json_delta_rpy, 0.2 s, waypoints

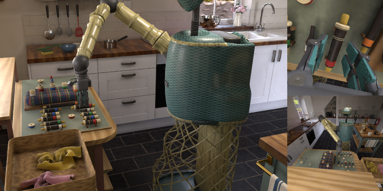R 673 -63 60, 0 0 -100, 11 -99 0, 43. Base. Camera 724 1599 741, -22 -91 -36, -97 23 1

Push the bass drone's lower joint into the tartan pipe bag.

{"arm": {"position": {"x": 0.2, "y": -0.3, "z": -12.2}, "rotation": {"roll": 0.0, "pitch": -0.1, "yaw": 0.0}}}
